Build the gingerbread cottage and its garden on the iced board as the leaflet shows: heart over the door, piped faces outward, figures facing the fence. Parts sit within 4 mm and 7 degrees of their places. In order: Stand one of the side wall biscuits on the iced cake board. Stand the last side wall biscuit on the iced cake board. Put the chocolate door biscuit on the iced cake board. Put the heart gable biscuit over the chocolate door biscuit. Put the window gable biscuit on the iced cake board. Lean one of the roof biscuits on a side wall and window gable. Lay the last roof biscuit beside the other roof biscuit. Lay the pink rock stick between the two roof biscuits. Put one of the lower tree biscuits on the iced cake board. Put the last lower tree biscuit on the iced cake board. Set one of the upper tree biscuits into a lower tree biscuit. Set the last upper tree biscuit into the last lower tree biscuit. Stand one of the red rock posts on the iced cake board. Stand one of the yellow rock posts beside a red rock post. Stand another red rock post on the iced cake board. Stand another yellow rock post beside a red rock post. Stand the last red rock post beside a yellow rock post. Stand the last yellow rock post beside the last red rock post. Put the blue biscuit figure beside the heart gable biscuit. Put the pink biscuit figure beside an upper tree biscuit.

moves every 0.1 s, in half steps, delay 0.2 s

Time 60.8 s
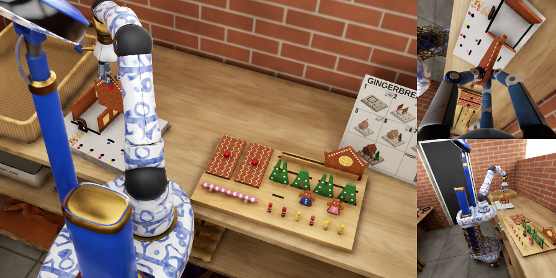C545 R426785600499600496547504588004t500486647i504505646m492505644e458701530

R415524516
R444532511
R472532506
R490520502
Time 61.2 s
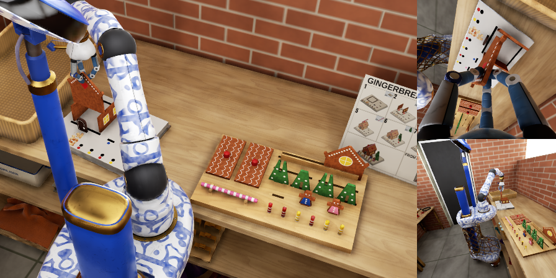C545 R405788604499600496548504588004t500486647i504505646m492505644e447710538

hold
hold
hold
R500502497500500503500
